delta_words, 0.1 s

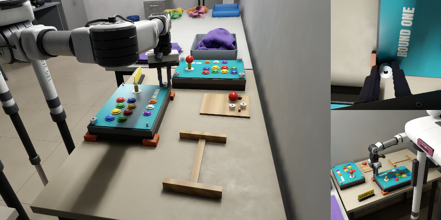R -29 409 864, 0 100 -1, -99 0 -10, 21. Base. Camera 480, -4 52 85, 100 7 0

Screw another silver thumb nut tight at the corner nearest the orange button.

R right 0 cw 2 open 10 B500500500
